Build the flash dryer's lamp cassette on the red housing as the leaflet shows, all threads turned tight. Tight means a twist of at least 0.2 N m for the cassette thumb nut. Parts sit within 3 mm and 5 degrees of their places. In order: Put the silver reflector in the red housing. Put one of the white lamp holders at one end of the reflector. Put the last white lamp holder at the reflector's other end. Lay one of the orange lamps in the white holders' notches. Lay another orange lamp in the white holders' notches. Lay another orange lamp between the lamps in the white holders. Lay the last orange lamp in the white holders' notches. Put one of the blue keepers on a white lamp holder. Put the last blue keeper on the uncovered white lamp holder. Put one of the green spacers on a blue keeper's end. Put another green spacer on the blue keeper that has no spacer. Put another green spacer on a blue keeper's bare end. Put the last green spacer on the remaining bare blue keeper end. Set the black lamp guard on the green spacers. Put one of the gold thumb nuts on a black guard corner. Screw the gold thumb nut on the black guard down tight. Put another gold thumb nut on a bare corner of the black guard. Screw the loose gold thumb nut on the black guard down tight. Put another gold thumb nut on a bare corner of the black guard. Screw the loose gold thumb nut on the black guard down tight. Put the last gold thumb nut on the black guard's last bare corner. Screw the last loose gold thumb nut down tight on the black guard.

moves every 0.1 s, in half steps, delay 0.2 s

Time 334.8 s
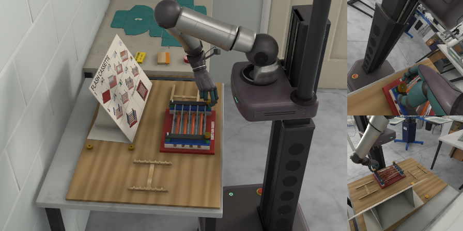C539 R538814651500600500547500412038t515521625i524573625m506573625r490540566l478539560e498697622

R502500499500478500500
hold
hold
hold
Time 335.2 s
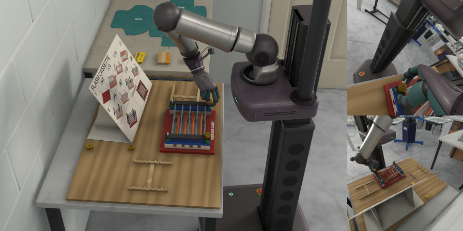C539 R538814651500600500563500422038t515521625i524573625m506573625r490540566l478539560e497697617

R502498501502498501500t500506500i500495500m500496500
R502496501
Rt500506500i499495500m500496500
Rt500505500i499495500m500496500
R502498499t500505500i500495500m500496500
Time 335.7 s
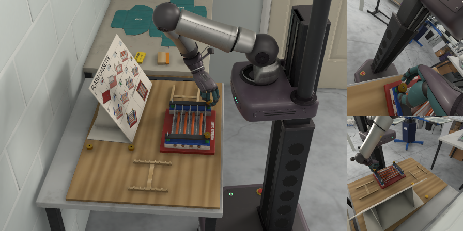C539 R539813652500600500564500423030t515525625i524570625m506570625r490540566l478539560e497697616

Rt500505500i500495500m500496500
Rt500500499i500497500m500496500
Ri500500499m500496500
Rm500496500
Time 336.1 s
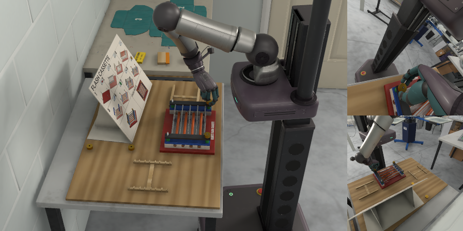C539 R539813652500600501564501423021t515529625i524565626m506565625r490540566l478539560e497696616

Rt500501500i500498500m500501500
Rt501513497i499493499m500496498r500500498l500501499
Rt502520494i498490497m500493496r500500497l501500497
Rt502517495i499491497m500493497r500500497l501501497
Rt502518494i499490497m500492497r500500497
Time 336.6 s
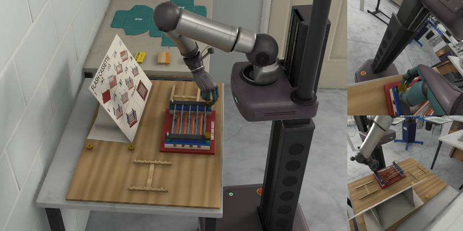C539 R539813651500600501564501423019t515530624i524564626m506562625r490540565l478539559e497696616

Rt503521492i498488496m500491496r500500497l501501498
Rr500500497l500500498
Rt503521493r500500497l500500498
R504500499500502500500r500501497l500500498
R502498501500514500500
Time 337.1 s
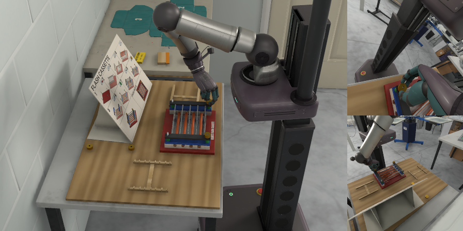C539 R538813651500600501564501423017t515531624i524563625m507562624r490540561l479540555e497696616

R502498501500528500500r500501498l500501498
R502498501500538500500t503523492i499488496m499491496r500501498l500501498
R502500499500544500500t504521493
R502500499500546500500t506524491i498487496m499489496r500501499l500501499
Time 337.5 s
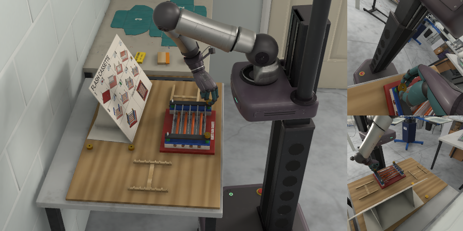C539 R539813651500600501559500419017t514531624i523563625m507562624r490541558l479540553e498696618

R502498499501546502500t507527490i497486496m499488495r499501499
R502498499501544502500t509530488i497486495m499486494
R502498499501544502500r500501499
R499498498498546501500t512530488
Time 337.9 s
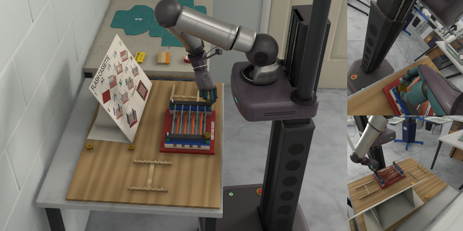C539 R539813652500600501536501407016t510531623i525561625m506562625r490542556l478542551e499696624

R499498498498546501500t514530488m500485493
R502498499500546500500
R504498499501546502500t515529488i496485494m500487494e508500529
R504498499501546502500
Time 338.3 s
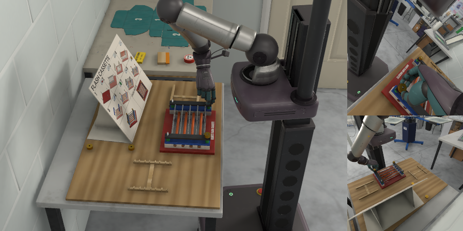C539 R538813652500600500511500401014t508533623i525561625m506561624r490543556l478542551e500696630

R504500499501546502500t518529488
R504498499500546500500
R504498499500546500500t520529487i495484494
R504498499500546500500
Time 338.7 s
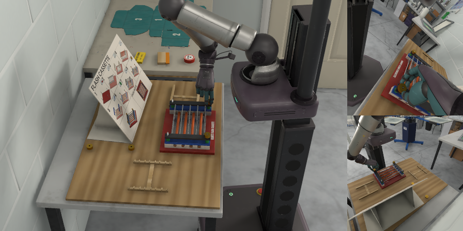C539 R538813652500600500486500401013t507533623i525561625m506561624r490543556l478542551e502696635

R504498499500546500500t521530487
R510498497500546500500t520529487i497482493m499491496
R512498497500546500500
R511498495500546500500t509529488m500492497
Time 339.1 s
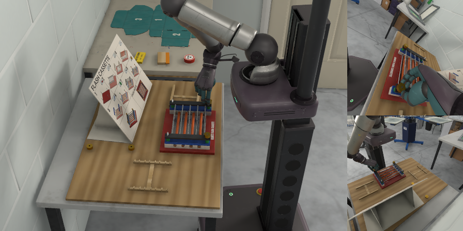C539 R537813652500600500461500408012t509534623i523563625m506558623r490543556l478542551e504695640

R511498495499544498500
R511500495499532498500i498480493
hold
R513502494i498480493m499491495
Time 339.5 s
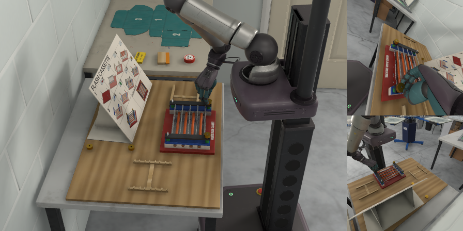C539 R537813652499600500438499421000t507546619i522563625m506553622r490543556l478542551e507694645

hold
Rt511517492m499490495
Ri496480493
Rt511511496i496484495m500493497
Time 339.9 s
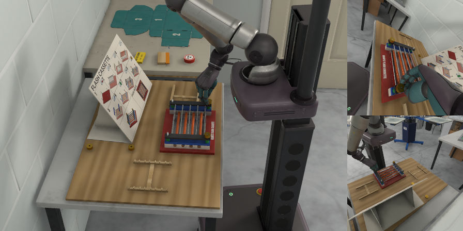C539 R537813652499600500432499426000t506548619i525561626m506554623r490543556l478542551e508693646

Rt510504500i496487496m501497499
R512498497501498498500t510500502i497490497m501499500
R512490497t509497502i498491497m501500500
R512484497t510496503i498492498m500499500
R512476497t509494503i498493498m500499499r500500501
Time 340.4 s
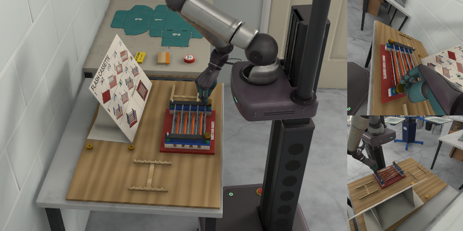C539 R537813652499600500432499426000t506548619i525561626m506555624r490543556l478542551e508693646

R512478497m500499499l501499501
Rt504496501i500498499m500498498r500499502l501499502
R502494499t501498501i500499500r500499503l501499502
Rt500500502i501498501m500497501r500498509l500498508
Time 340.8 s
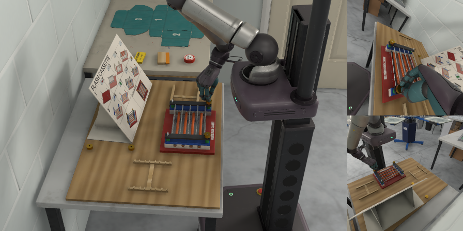C539 R539810652500600501432500426000t514542622i523555625m506555624r490543556l478542551e509690645

Rm500498502
Rt500502501i500496500m500497501l500499505
Rt500490500i500509500m500510500
Rt500479500i500519501m500519500
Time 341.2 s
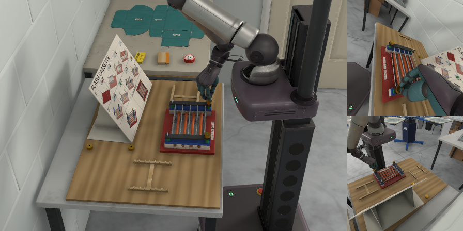C539 R539809651500600501433500426000t515540624i524553625m506553625r490540564l479539559e509690644

Ri500517500m500519500
Ri500513500
hold
hold
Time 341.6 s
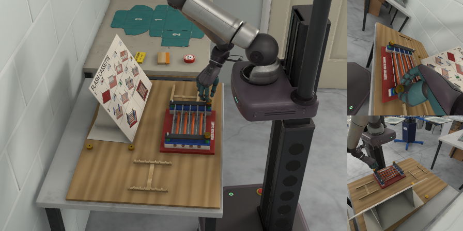C539 R539809652500600501433501426030t515524625i524568626m506570625r490541566l479539560e509690644

hold
hold
R502500499500496500500
R502498499500484500500
R502498499500472500500
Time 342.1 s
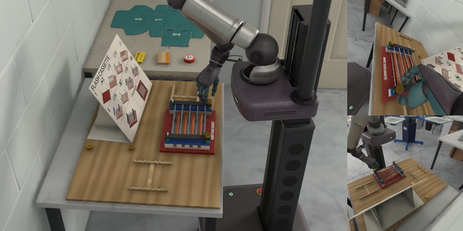C539 R539809652500600501433500426039t515520625i524574626m506574625r490541566l479539560e509690644

R502498499500462500500
R502500499500456500500
R502500499500452500500
R502498499500452500500
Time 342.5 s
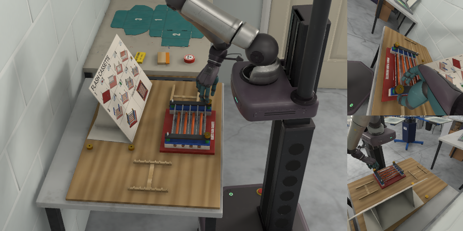C539 R539809651500600501446500416039t515520625i524574626m506574625r490541566l479539560e507690642

R500498500500450500500
R500498500500450500500
R502498499500452500500
R502498499500452500500
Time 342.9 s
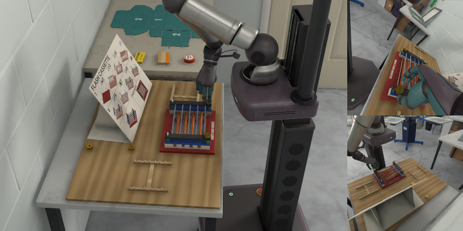C539 R539809651500600501471500404039t515520625i524574626m506574625r490541566l479539560e505691638

R502498499500452500500
R502500499500452500500
R502500499500452500500
R502500499500452500500
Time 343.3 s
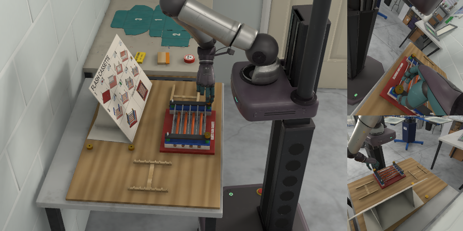C539 R539809651499600500499500400039t515520625i524574626m506574625r490541566l479539560e503691632

R501498498500450500500
R501498498500450500500
R502498499499452498500
R502498499499452498500
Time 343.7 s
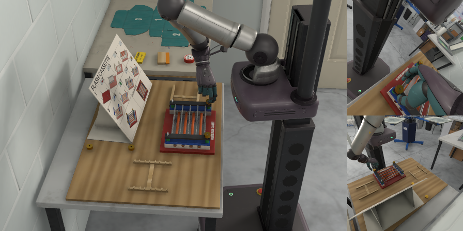C539 R539809651499600500528500404039t515520625i524574626m506574625r490541566l479539560e501692627

R502498499500452500500
R502502499500456500500
R502510499500466500500
R502518499500478500500
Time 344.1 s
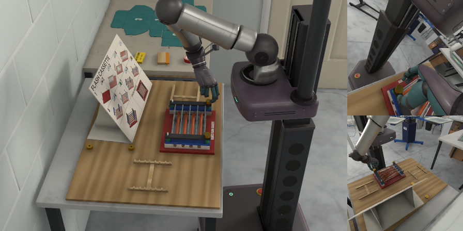C539 R539808651499600500553500415039t515520625i524574626m506574625r490541566l479539560e500692620

R502524499
R500524500
R500518500
hold
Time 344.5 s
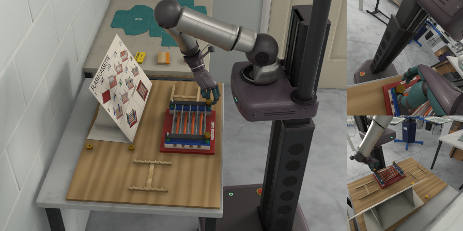C539 R539812651500600500563500423039t515520625i524574626m506574625r490541566l479539560e498694616

hold
hold
R502500501t500504500i500496500m500497500
R503498503t500507500i500494500m500495500
Ri500493500m500495500
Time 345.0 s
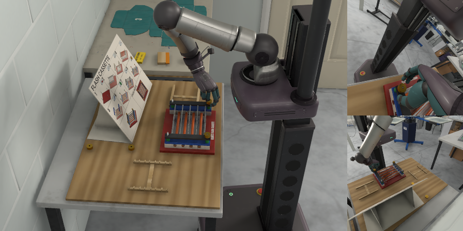C539 R539813651500600500564500423039t515520625i524574626m506574625r490541566l479539560e498695617

Rt500506500i500493500m500495500
Rt500505500i500493500m500495500
R502500499t500505500i500493500m500495500
Rt500502500i500498500m500495500
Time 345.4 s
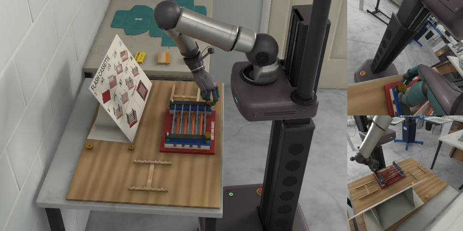C539 R539813651500600500564500423026t515527625i524566626m506568625r490541566l479539560e498695617

Rt500500499i499499499m500497500
Rt501513496i498491497m500495498r500500499l500500499
Rt502525491i498486495m499490495r500500497l501500497
Ri498486496
Rr500500497l501501497
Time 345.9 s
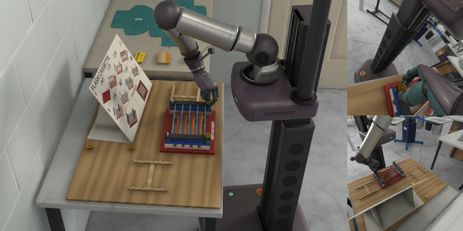C539 R539813651500600500564500423018t515530624i524562626m506563625r490541565l478539559e498695617

Rr500500497l501501497
hold
Rr500500497l500500498
hold
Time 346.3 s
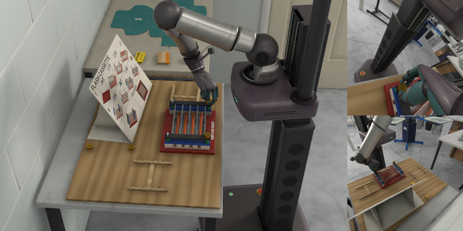C539 R539813652500600500563500423017t515531624i525561626m505562625r491541561l479540555e498695617

Rr499501497l500500498
R502500499500502500500
R502498499500514500500
R502498499500528500500i497486495r500501498l500501499
R502500499500538500500
R502500499500542500500t503524491m500491496r500501499l500501499
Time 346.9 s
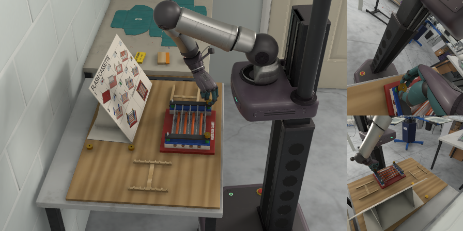C539 R539813652500600500562500421016t515531624i525561626m505562625r490541558l479540553e498696618

R502500499500544500500t504522492i497487495m500492496r500501499l500501499
R501498498500546500500t506525491i496486495m500490496
R499498498501546502500t508528489i496484494m500488495
R499498498501546502500t510531487i496483493m500486494
